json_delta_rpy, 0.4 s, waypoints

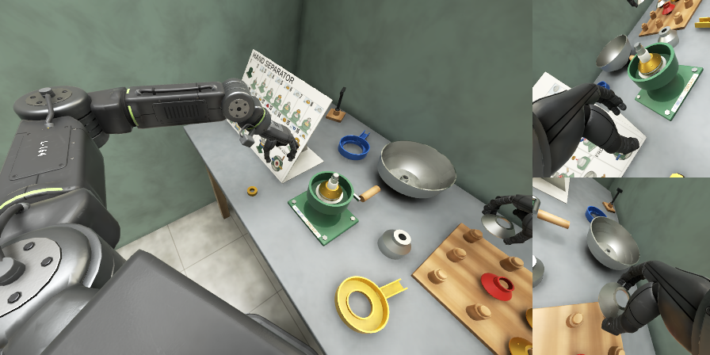R 544 -309 917, 0 -1 -100, 93 38 0, 55, tips 13 6 104, 20 73 105, 5 73 105, -8 35 50, -18 34 45. L 502 197 923, 0 0 -100, -64 77 0, 46, tips 12 -10 105, 20 -68 105, 5 -69 105, -8 -34 55, -18 -33 50. Base. Head 28 50. Camera 121 35 1338, 56 30 -77, 47 -88 0

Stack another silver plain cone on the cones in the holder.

{"right": {"position": {"x": -21.7, "y": 166.7, "z": 46.8}, "rotation": {"roll": 0.3, "pitch": 0.1, "yaw": 0.1}, "grip": 0.51, "thumb": {"thumb_x": 0.6, "thumb_y": 7.2, "thumb_z": 0.0}, "index": {"index_x": -0.4, "index_y": -4.8, "index_z": 0.0}, "middle": {"middle_x": 0.0, "middle_y": -2.4, "middle_z": -0.1}, "ring": {"ring_x": -0.1, "ring_y": 0.2, "ring_z": -0.1}, "little": {"little_x": 0.5, "little_y": -0.5, "little_z": 0.3}}, "left": {"position": {"x": 0.1, "y": 0.4, "z": 0.1}, "thumb": {"thumb_x": 0.0, "thumb_y": -0.1, "thumb_z": 0.0}, "index": {"index_x": 0.2, "index_y": -0.4, "index_z": -0.1}, "little": {"little_x": 0.2, "little_y": 0.0, "little_z": 0.1}}, "base": {"forward": -0.1, "left": 0.0, "turn_left": 0.0}}
